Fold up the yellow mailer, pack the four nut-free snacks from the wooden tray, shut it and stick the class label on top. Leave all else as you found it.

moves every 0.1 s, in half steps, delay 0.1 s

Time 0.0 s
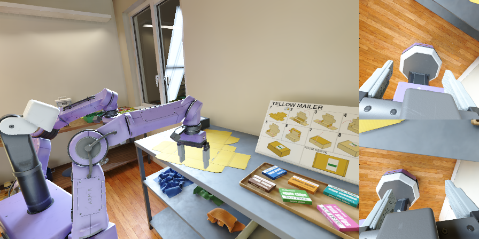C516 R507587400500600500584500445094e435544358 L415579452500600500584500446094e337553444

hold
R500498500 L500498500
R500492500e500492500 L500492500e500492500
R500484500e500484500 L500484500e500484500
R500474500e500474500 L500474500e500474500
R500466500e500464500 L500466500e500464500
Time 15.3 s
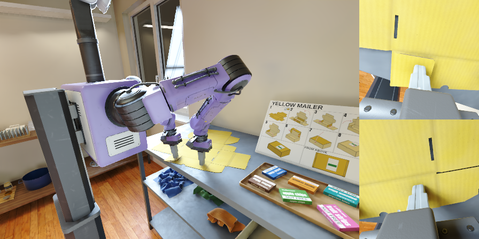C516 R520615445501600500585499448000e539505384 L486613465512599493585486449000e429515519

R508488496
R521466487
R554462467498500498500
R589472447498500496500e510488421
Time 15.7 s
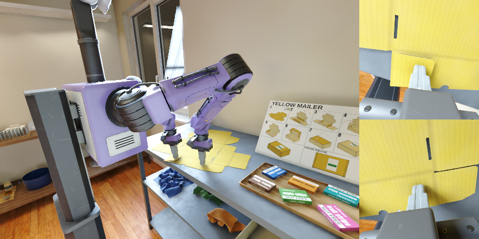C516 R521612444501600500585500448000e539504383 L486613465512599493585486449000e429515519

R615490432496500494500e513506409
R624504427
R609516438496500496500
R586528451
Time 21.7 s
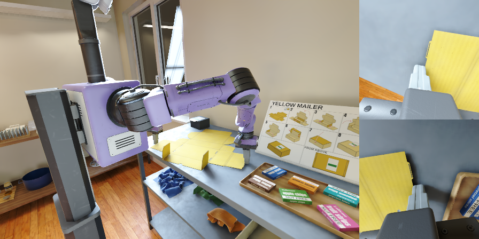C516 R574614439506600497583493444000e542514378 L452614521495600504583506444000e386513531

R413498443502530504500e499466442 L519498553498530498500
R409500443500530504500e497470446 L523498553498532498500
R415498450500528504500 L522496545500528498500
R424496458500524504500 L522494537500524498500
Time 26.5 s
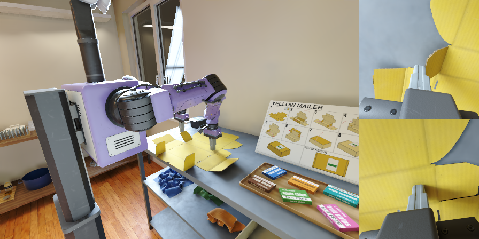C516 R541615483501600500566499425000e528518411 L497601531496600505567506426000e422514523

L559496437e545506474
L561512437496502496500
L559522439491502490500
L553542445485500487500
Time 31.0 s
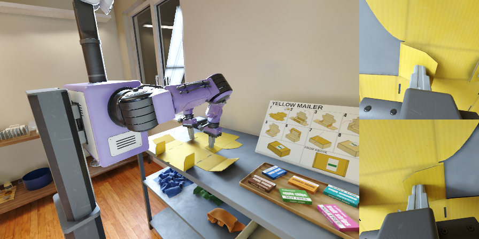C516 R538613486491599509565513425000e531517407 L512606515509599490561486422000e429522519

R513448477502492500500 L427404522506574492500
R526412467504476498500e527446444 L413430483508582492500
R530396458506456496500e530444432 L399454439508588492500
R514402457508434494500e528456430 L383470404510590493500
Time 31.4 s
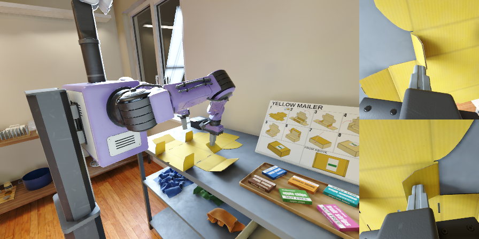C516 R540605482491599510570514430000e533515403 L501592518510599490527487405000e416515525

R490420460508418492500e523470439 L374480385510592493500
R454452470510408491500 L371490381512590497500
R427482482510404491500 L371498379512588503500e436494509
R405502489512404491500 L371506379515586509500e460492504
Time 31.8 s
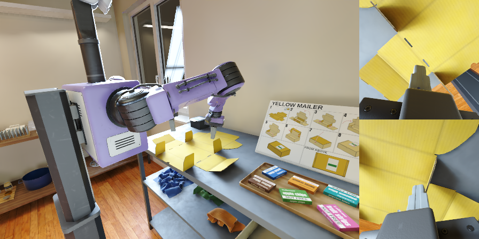C516 R540594477491599511591513460000e537509393 L484589503509599491485492401000e401512530

R397512491512404491500 L373510379517584513500e478492503
R398520493514408491500 L376516382519582513500e502492498
R402528495512412491500 L384524390517574513500e516496499
R408544503510420491500 L409550415513554509500e530514498
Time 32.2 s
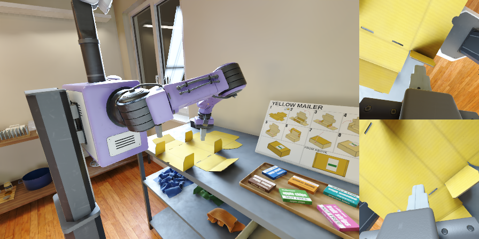C516 R523595475489599513598508517000e538509391 L462590483501600498439499420000e396511530

R416560508510428491500 L439570443508534506500e530530502
R425576514508434492500 L466564472
R433580516508440494500 L485540487
R453560513506458496500
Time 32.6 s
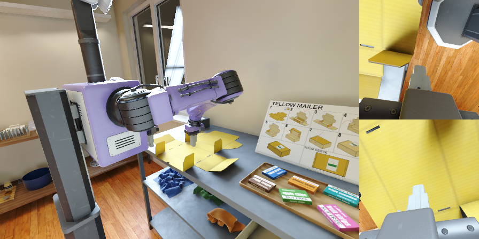C516 R511603476489599513586503551000e537514395 L453598474498600503426501433000e400514530

R472534505504476498500
hold
hold
hold
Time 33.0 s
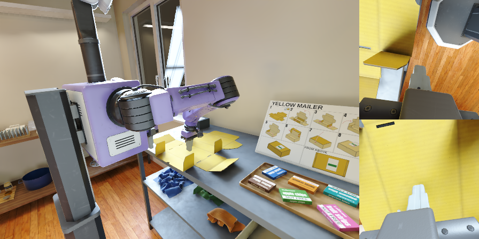C516 R505610478489598513575500566000e536519399 L452600473498600503425501434000e401515530

hold
R498516500 L500522500
R496528498e498522506 L500542498
R496536498 L504550500
R498532500 L508538506
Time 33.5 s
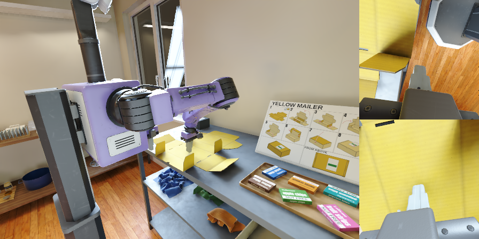C516 R505613478489598513575500566000e536520400 L452604473498600503425501434000e402516530

L517514513
L521492521
L527474525
L529462526e490482501
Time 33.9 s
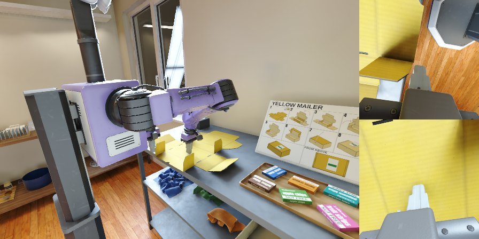C516 R505614478489598514575499566000e535522400 L454606475498600503425501434000e403518530

R498516498 L532454528
L538452534
L544456540500500500500
L552460545
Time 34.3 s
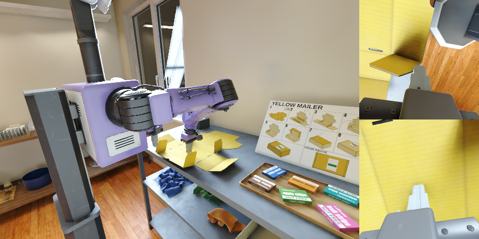C516 R505614478489598514575499566000e535522400 L458600478498600503425500434000e402515530

L555470549
R498516498 L559480553e510500497
L559492553
L559502553
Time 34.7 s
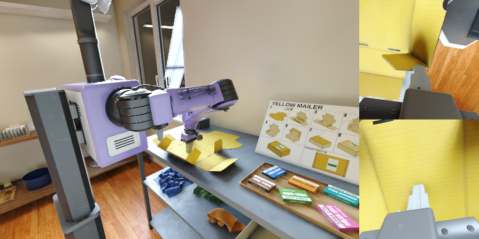C516 R505614478490598514575499566000e535522400 L466594485497600503425500434000e402512529

L557514553
L550520545
L515506515
L479484483e482488503
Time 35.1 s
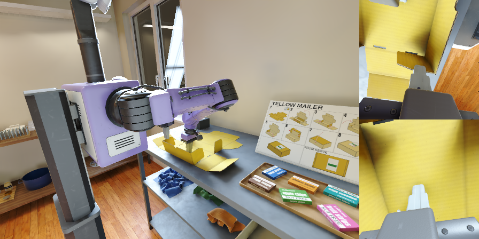C516 R505614478489598514575499566000e535522400 L475595492498600503425500434000e405514529

L458454466e468476504
L465438476
L511448515498500498500
L561470557494500496500
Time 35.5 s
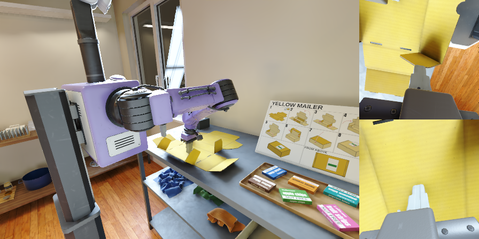C516 R505614478489598514575499566000e535522400 L470590489498600503425501434000e403511529

L605494591492500494500e532518496
L626506609492500494500e552532493
L632514615492500492500e565540489
L636514619492500492500e575542482
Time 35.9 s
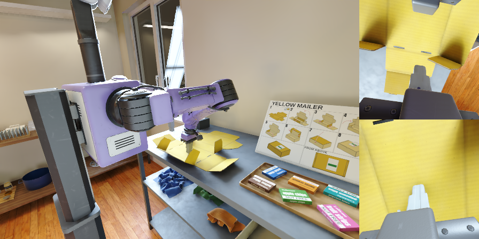C516 R505614478489598514575499566000e535522400 L484587501501600499425500434000e406512528

L636516619493500490500e589544473
L634518617494500492500e598544461
L624526608494500492500e602550453
L609538592496500492500
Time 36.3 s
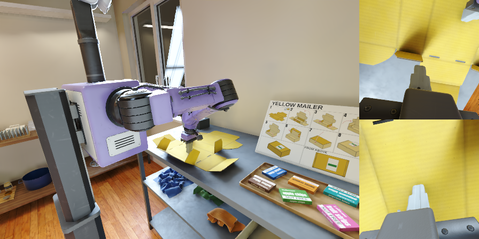C516 R505614478489599514575499566000e535522400 L505589519504600494425499434000e419518525

L578562566
L548586542500500496500
L521594517
L502584504
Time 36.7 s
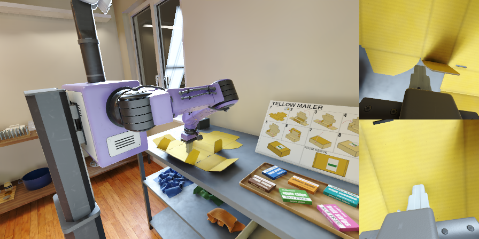C516 R505614478489598514575499566000e535522400 L517598529506599492425499434000e433526516

L489548491502500496500
L479510481504500494500e458494532
L475480477508500492500e442480543
L473464475509500489500e440466543
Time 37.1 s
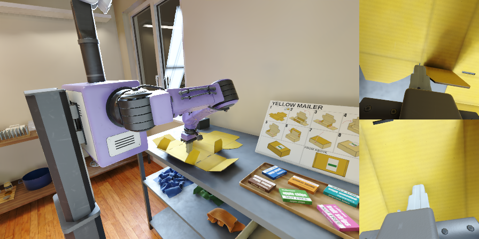C516 R505614478489598513575499566000e535522400 L516605528509599493425502434000e433530516

L466458470509500489500e436460541
L462454464509500487500e432458540
L456456458511500487500e426460536
L452462455511500487500
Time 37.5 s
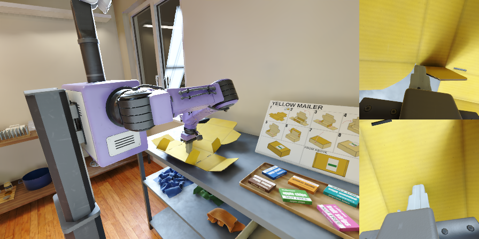C516 R504614478489598513575500566000e535522400 L511599524515599500426512434000e423525523

L447472451511502487500
L445482449511500485500
L445494449511500485500
L445506449513500485500e443492515
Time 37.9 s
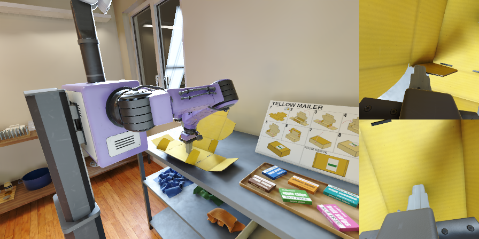C516 R504614478489598513575500566000e535522400 L504594518523597506427521435000e412519527

L445516451513500485500
L449526453511500487500
L464532466507500490500
L479534481
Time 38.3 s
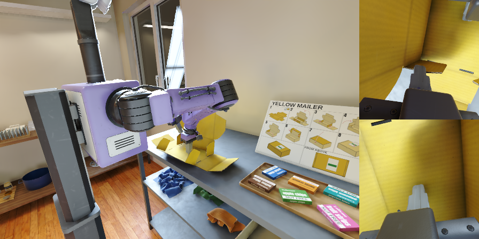C516 R504614478489598513575499566000e535522400 L495595510532594514429534438000e403518530

L492526492
hold
hold
L498518500
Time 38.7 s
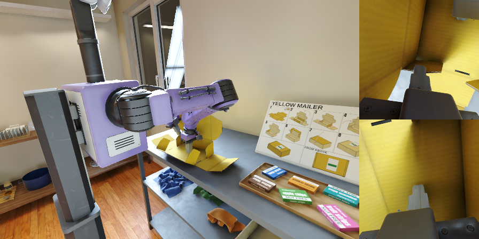C516 R504614478489598514575499566000e535522400 L493597508535592516431537438000e401519530

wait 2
R502474500
R502434498498498500510
R503398488500498500509e510438469
R505382474500498500522e515432451
R507398442498498500500e520440431
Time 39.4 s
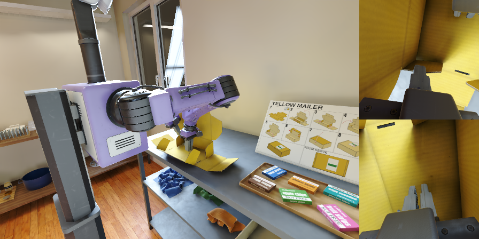C516 R504607477489599513575499567008e536517399 L493597508535593516430536438000e401519530

R511416413496498498534e523444411
R514434389e524452391
R515446375496500498514e522462377
R518468377496500498500e516476381
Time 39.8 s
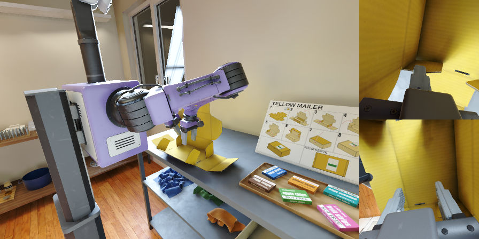C516 R506592466490599513574499567059e539508386 L493597508535592516430537438000e401519530

R518494385e512496387
R519530407e509518413
R518556429496500500500
R516552459
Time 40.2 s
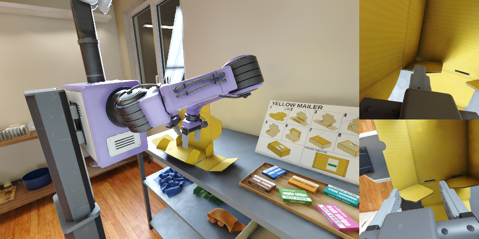C516 R508589448491599512574499567074e542506368 L493597508535592516430537438000e401519530

R513534483
R512514501
R513504509
R521496519
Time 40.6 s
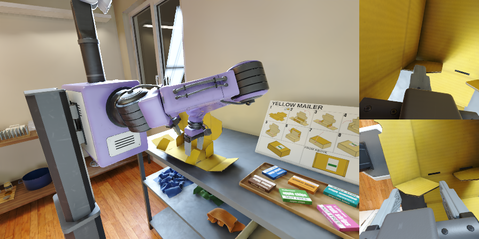C516 R510596443491599511574500567074e542509364 L493597508535593516430536438000e401519530

R532488528500500500496
R540488540
R546492546500500500494
R547502550e502510530
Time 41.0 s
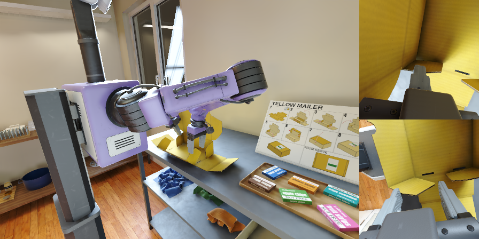C516 R513594445490599510574500567070e542509366 L493597508535592516430537438000e401519530

R547510548
R542518542
R536524536
R527528527
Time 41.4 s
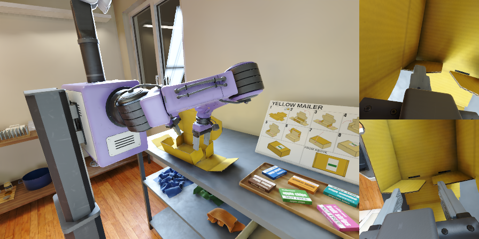C516 R520594452490599510574501567068e542510371 L493597508535592516431537438000e401519530

R519530519502500498497 L494514500498498504500
R511526509500500498497 L472488499488484503500
R506520504 L446462501478466501500e442488505
L428450510470444498500e414486507
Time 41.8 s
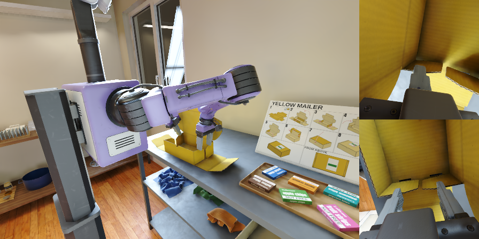C516 R525597457490599510574500567064e542511374 L492597508534593515431536437000e401518530

L429454522468428494500e412490503
L436474533466414494500e416496500
R500516498500500500500 L440494541466404494500
L444504547466398494500
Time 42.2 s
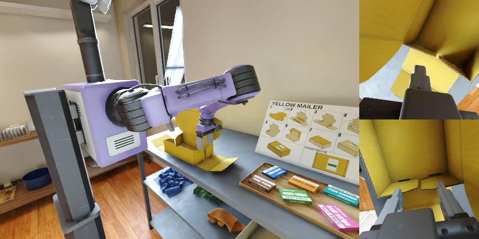C516 R525597457491599510574500567065e542512375 L481590510532594511458525413000e387517531

L444510547466396492500
L446512547466398492500
L446512547466398492500e435514487
L447512549466398492500
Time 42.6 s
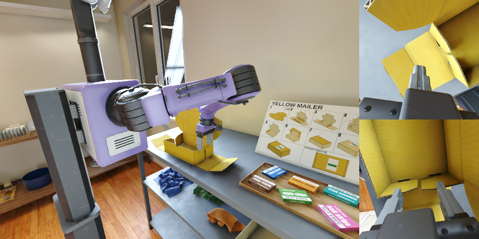C516 R525597457491599511574499567065e542511374 L472591517530595510511507401000e377517530

L447514549466398494500
L445514549466402494500
L445520551470410494500
L449528549478436495500
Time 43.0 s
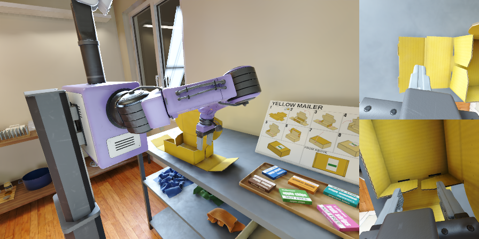C516 R525597457491599511574499567065e542512374 L465592523529595509556491418000e367519528

L456538546488468499500
L464552542502514502500
L470560540512546505500
L480550529514548505500
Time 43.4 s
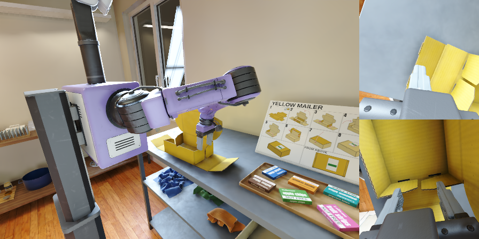C516 R525597457491599511574499567065e542512374 L456597532529595507578481441000e360522525

hold
hold
L500504502502506500500
hold
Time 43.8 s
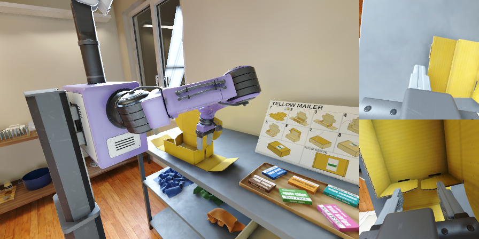C516 R525597457491599511574499567065e542512374 L453603535528596507565486425000e359523525

hold
hold
L502530496500498500500
L505554488500496500500
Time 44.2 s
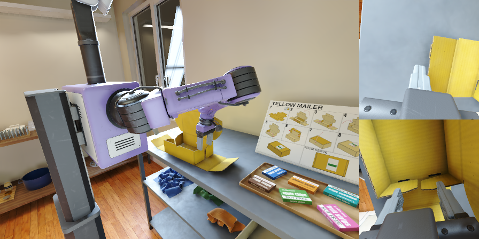C516 R525597457491599511574499567065e542512374 L453603535529595507564486424000e359523525

L518550471
L536518460
L545472452500500498500
L549438449502500494510
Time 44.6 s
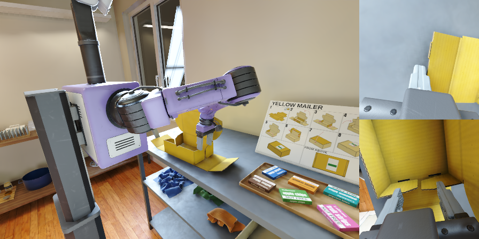C516 R525597457491599511574499567065e542512374 L454610533529596507565486425000e363523527

L553424445501502490507
L555420445501504488516
L555424445499504486500
L555430447499506484536
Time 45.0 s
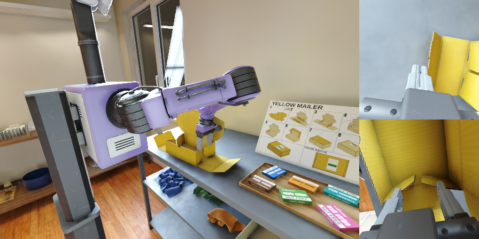C516 R525597457491599511574499567065e542512374 L462600524532594509564485425009e366520528

L557442447497506480500e516490505
L559456445495508478522e520498505
L565472442493508476500
L571490438493508478504
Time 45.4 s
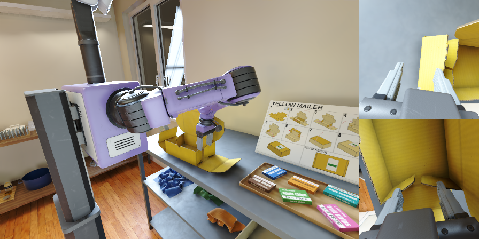C516 R525597457491599511574499567065e542512374 L471589516542591507560478423066e369518528

L575506434495508482500
L571518432497506488500
L551532437500504492500
L531540444
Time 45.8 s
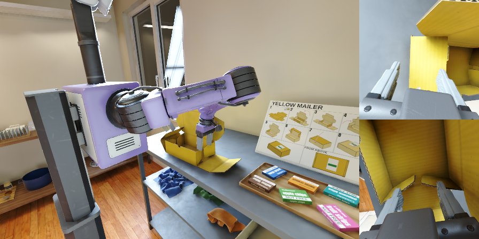C516 R525597457491599511574499567065e542512374 L481589506551586503555470422070e377518530

L523540451502500500500e554520505
L524534457502498502497
L522532471506496506500
L515534485509494510496
